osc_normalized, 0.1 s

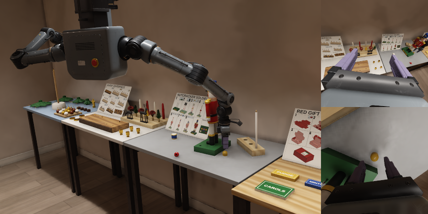R 337 -603 849, 0 0 -100, -89 -46 0, 54. L 385 452 1428, 69 -55 -48, -62 -78 0, 94. Base. Camera -1369 -1187 1532, 84 49 -23, 49 -87 -7

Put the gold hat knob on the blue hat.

[0.000, -0.001, -0.050, 0.000, 0.000, 0.000, -0.15, 0.000, 0.000, 0.000, 0.000, 0.000, 0.000, -1.00, 0.000, 0.000, 0.000]
